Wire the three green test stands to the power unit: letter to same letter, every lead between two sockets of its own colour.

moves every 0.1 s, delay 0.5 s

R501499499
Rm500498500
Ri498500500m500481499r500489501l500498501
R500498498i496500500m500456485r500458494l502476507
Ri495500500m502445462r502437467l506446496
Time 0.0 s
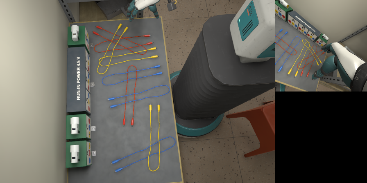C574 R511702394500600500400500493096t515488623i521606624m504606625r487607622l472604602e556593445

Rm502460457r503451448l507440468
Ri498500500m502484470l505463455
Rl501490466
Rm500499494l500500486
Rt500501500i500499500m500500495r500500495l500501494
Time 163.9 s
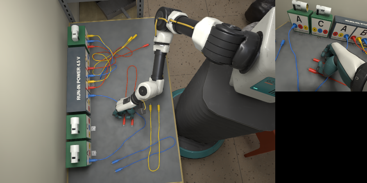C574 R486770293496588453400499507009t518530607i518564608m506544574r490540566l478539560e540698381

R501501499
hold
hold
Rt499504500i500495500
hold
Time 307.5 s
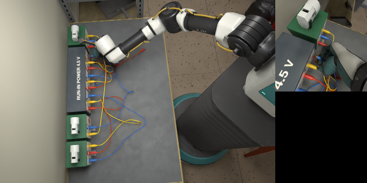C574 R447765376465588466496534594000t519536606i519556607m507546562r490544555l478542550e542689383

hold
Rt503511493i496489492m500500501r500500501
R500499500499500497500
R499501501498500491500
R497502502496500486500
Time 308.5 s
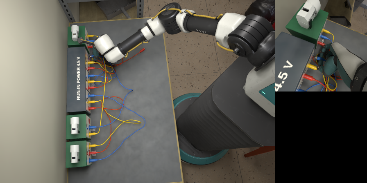C574 R447766377472589465499536593000t518535606i523555607m507546563r490544556l478542550e538690378

R497495498t502514493
R497491496t500518490i503484490
R497491496t500520488i504481487m500499501
R497493497t501522486i505479484
Rt503524484i506477482
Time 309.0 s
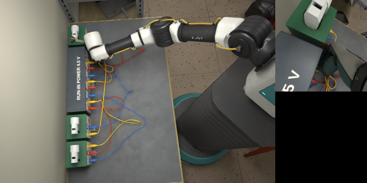C574 R445768377485591461505541591000t520535605i519555607m507546563r490544556l478542550e531691368

Rt504525482i506476480
Ri506476481
hold
hold
R501497500
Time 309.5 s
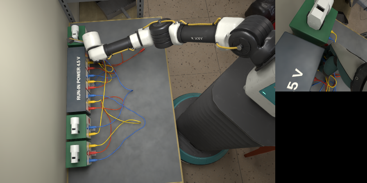C574 R445767376486591461505540591000t518536606i519556608m507545563r489543555l478542550e530691366

R504499501
R507500503
R508501503t503524483i506477482
R507499502t502521487i505480486m500501499
Rt502517490i504483489m500501498r500501499l500501499
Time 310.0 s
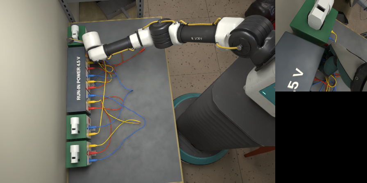C574 R445767376486591460505541591000t518537606i519556608m507545563r489543555l478542550e531691367

Rt501513493i503486492
hold
Rm500500501l501499501
Rr500499501
R501498499500500501500
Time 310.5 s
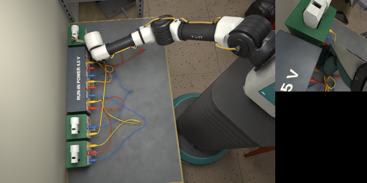C574 R447768377485591461505540591000t518536606i519556608m507545562r489543555l478542550e533691371

R500496499502498506500
R499495498504496510500
R499494497505494513500
R499495496504494512500
R499496497502496508500
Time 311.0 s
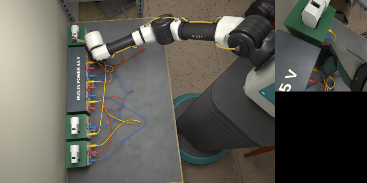C574 R447768377485591461505540591000t518536606i519556609m507546562r490543555l478542550e533691371

R497497498
R496498498
R496498497
R496497498500500499500
R495496498500500498500t502516491i503484490
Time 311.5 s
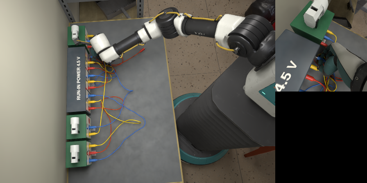C574 R445766376473590465491534594000t518536606i519556609m507546562r490543556l478542551e539690379

R496496497t503519489i504482487
Rt504521487i505480485
Rt504523485i505478483
Rt505525483i506476481
Rt505526481i506475479
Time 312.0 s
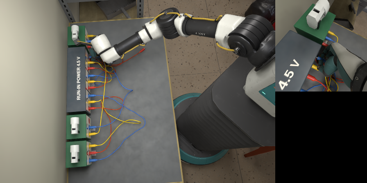C574 R444766376473590465491534594000t517536606i518556609m507546562r490543556l478542551e538691376

R497496497500500499500
R494495496
R492495495
R491494494
R490494493
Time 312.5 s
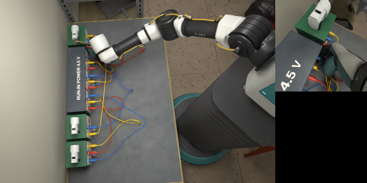C574 R443766376474590465491534594000t517536606i518556609m507546562r490543556l478542551e538691376

R489494493
R489494492500499500500
R488493491
R488493491
R489493491
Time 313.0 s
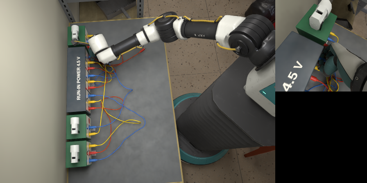C574 R442765376475590465493534594000t516537606i518556609m507546562r490543556l478542551e536692372

R494495494
R501497498500498502500
R503498500
R503498499
hold
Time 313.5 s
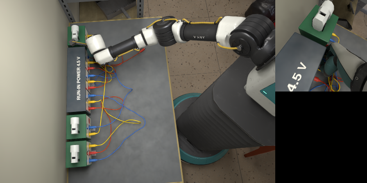C574 R441765376476591465494534594000t514538605i518557609m507546562r490543556l478542551e534693369

hold
Rt505524483i506475481
Rt502512493i502486492
R501497498t500499500i500499500
Rt500498500i499502500
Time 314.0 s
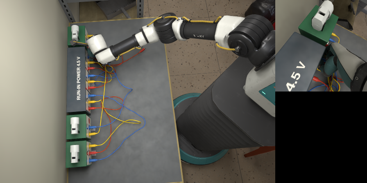C574 R442765376475590465492534594000t516538605i519557608m507546562r490543556l478542551e536692373

R500498498t500496500i498504499
Rt500497500
Rt500498500
hold
hold
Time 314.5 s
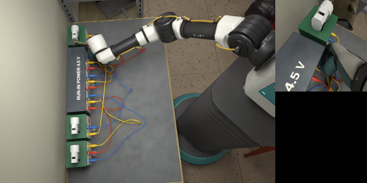C574 R442765376475590465492534594001t516536606i520558610m507546562r490543556l478542551e536692373

R504498500
R508498501
R511497502
R512497502i499500500
R512497501
R512498500m500499503r500499502l500499501
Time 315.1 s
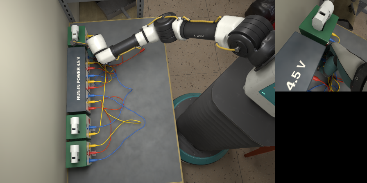C574 R442765375475590465491534594005t516533606i518561608m507546562r490543556l478542551e536692373

R509497500t501500501m500498507r500497503l501498505
Rm500498507r500498506l500499504
Rm500499507r500499504l501498504
Rt501500500m499500505l501499504
Rm500500502r500500502l501500504
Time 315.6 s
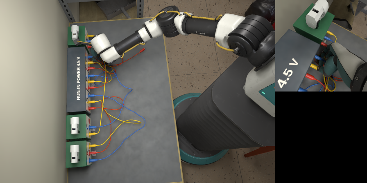C574 R446765376475590465492534594005t516533606i518561608m507546562r490543556l478542551e540688381

R502497500t501497500i500502499m500500502r500500502
R506489502t500497500r500500502l500500502
R510482504500499500500r500500502
R514479502500496498500r500500502
R515482497500491495500r500500502
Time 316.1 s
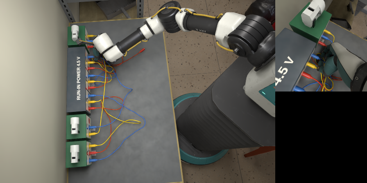C574 R448765377475590465492534594004t517533606i518561608m506543572r490540562l479539557e540687382

R511485490500486492500
R506489486499483491500
R503490485499481490500
R503491486499481490500
R505492489498481491500
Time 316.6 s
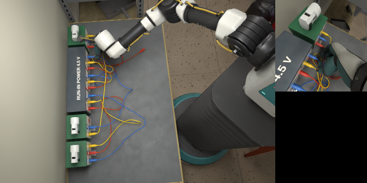C574 R452759378477591464489534593008t517530606i518563607m507543574r490540565l478539560e539672392

R506494491496481491500
R506495493496481491500
R507496493496481492500
R509497495496481493500
R510496497496480494500
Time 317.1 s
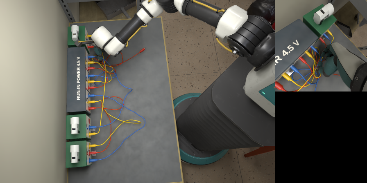C574 R455755372501592460469538587008t517530606i518563607m507543574r490540566l478539560e535668391

R511496498495480494500
R512496499495480494500
R512497500496480494500
R511498500497480495500
R511498500497480496500
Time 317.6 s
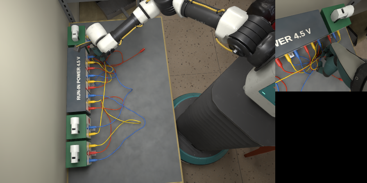C574 R459754368529586459448551569008t517530606i518563607m507543574r490540566l478539560e534668389

R511498501497480496500
R511498502497479496500
R511498503496479496500
R510497503496480497500
R511497504496480497500
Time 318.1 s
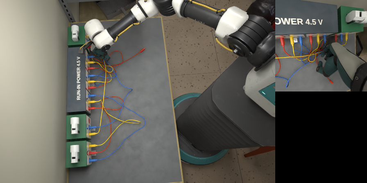C574 R465753368551579467434561544008t517530606i518563607m507543574r490540566l478539560e533669388

R512498506496480497500
R513498508496479497500
R513498509496479497500
R514498510496480497500
R514498510495480498500
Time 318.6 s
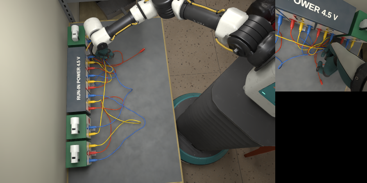C574 R469753370564575480427567517008t517530606i518563607m507543574r490540566l478539560e533670387

R514498510494480498500
R514499510493480497500
R513499509492481497500
R513499508492480498500
R512497506492481498500
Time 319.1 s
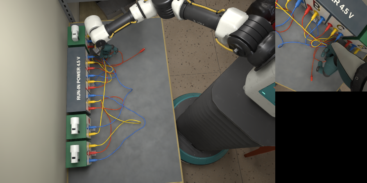C574 R476753375571570501431571484008t517530606i518563607m507543574r490540566l478539560e533669388

R512497505492481498500
R511497504491481499500
R510497502490481500500
R509496501490482500500
R509497500489482500500
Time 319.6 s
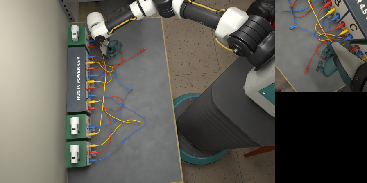C574 R482754381571569517445569453008t517530606i518563607m507543574r490540566l478539560e533669388

R509497499489482499500
R510498498490482499500
R510498498490482500500
R510499499491481500500
R510499499491481500500
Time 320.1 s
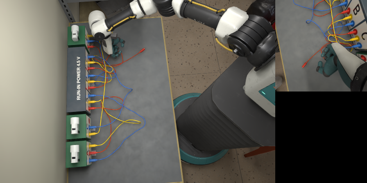C574 R486753383564571528465559427008t517530606i518563607m507543574r490540566l478539560e533668388

R511499499491481499500
R512499499491481499500
R513499499490481499500
R514499499490482499500
R514498500490482499500
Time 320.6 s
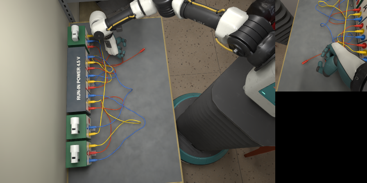C574 R489754383556576533489546412008t517530606i518563607m507543574r490540566l478539560e533670388

R514499500490482499500
R514500501490482498500
R515502501489483497500
R515504502489483496500
R515505502489483496500
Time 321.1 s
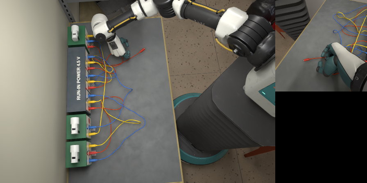C574 R494755383545581537520531407008t517530606i518563607m507543574r490540566l478539560e534670388

R515509502490485495500
R515513504492488496500
R513519504495492497500
R509519504
R506513501
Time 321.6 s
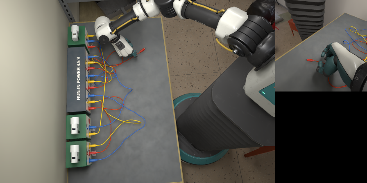C574 R500757384537587533551511415008t517530606i518563607m507543574r490540566l478539560e536673388

hold
hold
hold
hold
hold
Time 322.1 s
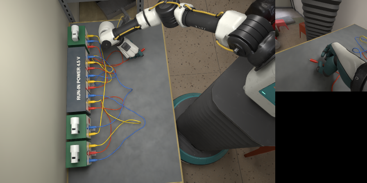C574 R506765386536588529564499423008t517530606i518563607m507543574r490540566l478539560e538683384

R501497498
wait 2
R502498500
R506501502
R510506505
R513511508
R513514508
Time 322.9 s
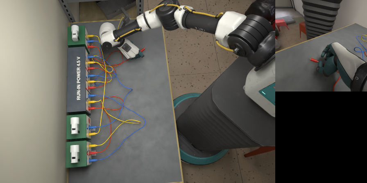C574 R506766386536588530564499423008t517530606i518563607m507543574r490540566l478539560e538684383

R510514506
R506512503
R504509500
R503506499
hold
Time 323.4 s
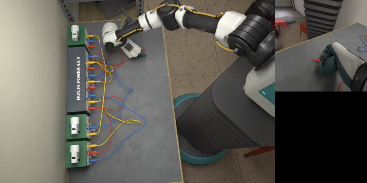C574 R509770389537588530564499423008t517530606i518563607m507543574r490540566l478539560e539685384

hold
hold
Ri500500501
hold
hold
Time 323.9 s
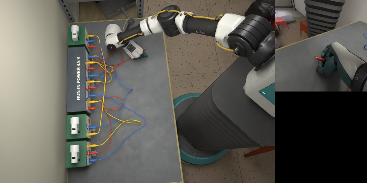C574 R511776390536588530564500423008t518531606i518563607m507543574r490540566l478539560e540690379

hold
Rt499499501i499501501
hold
hold
Rt499499502
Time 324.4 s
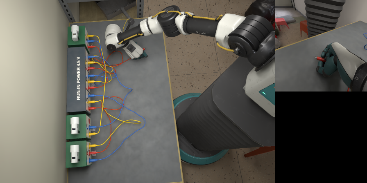C574 R511776390536588530564500423008t518530606i518563607m507543574r490540566l478539560e540690379

R502500498t499503501i500497501
Rt500504500i501495500
Rt500504500
Ri501495500
Rt499502500i500495500
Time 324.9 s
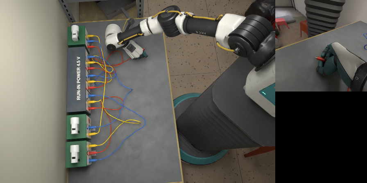C574 R511775390536588530564499423008t518531606i518563608m507543574r490540566l478539560e540690379

Rt499500499i500498499
Rt501510494i502490494m500500498r500500498l501501498
Rt502520488i504482487m500500497r500500497l501500497
R501498498t503525484i505478483m500500497r500500497l501500497
R501491499m500500497r500500497l501500497
R501482499501501501500i505477483m500500497r500500497
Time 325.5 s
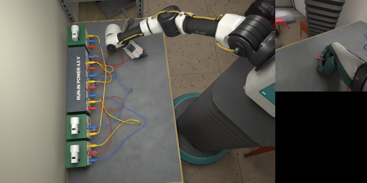C574 R511775390536588530564500423002t518534606i519558608m507543574r490540566l478539560e540690379

R500474496503503501500t503521487i505479486m500500497r500500497l500500498
R501472491504505502500t502517490i504483489m500500497r500500497l500500498
R501479483507510503500t501513492i503486491m500500497l500500498
R502488478510514503500t501514491m500500497r500501497l500501498
R501495474511517503500t501512493i503488492m500500497l500501498
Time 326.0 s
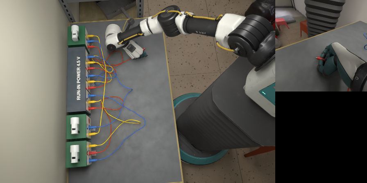C574 R512775390536588529564499423000t518536605i519556607m507543570r490540562l479539556e540690380

R500497473511517504500t501511494i502489493m500501498l500501498
R499497473512517504500r500501499
R499497473512517503500m500501499l500501499
R499497473511518502500
R500498473511518502500r499501499
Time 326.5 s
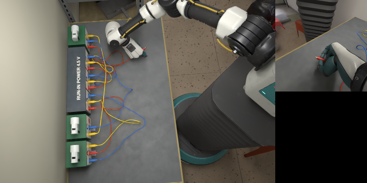C574 R512766384538586535551512415000t518536606i519556608m507543565r490541558l479540553e540672392

R501499473511518503500
R501500473511518503500
R501499472511518503500t504512493r500501500
R502498471510518503500
R502495470510518503500
